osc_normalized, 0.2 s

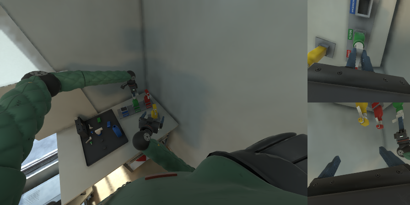R 491 -131 348, 77 -52 -36, 56 83 0, 110. L 868 -44 212, 0 0 -100, 100 9 0, 15. Base. Camera 138 -23 903, 63 -19 -75, -29 -96 0

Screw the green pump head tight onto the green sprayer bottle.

[0.000, 0.000, 0.000, 0.000, 0.000, 0.000, -1.00, -0.002, 0.001, -0.001, -0.002, -0.003, -0.628, 0.81, 0.000, 0.000, 0.000]
